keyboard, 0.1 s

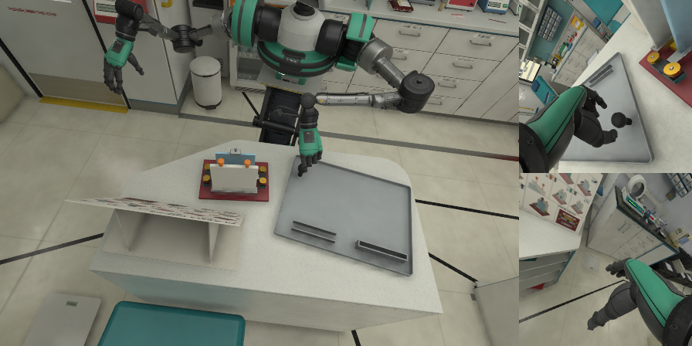R -406 647 794, 0 100 1, -45 1 -89, 96, tips 15 -12 123, 21 106 124, 4 106 125, -13 107 122, -28 104 102. L 227 780 574, 20 98 -4, 2 3 100, 31, tips 15 -15 124, 15 -78 125, 7 -44 74, -10 -40 66, -21 -39 59. Base. Camera 868, 7 83 55, 100 -8 0

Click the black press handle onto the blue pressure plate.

L> a1 f3 x1
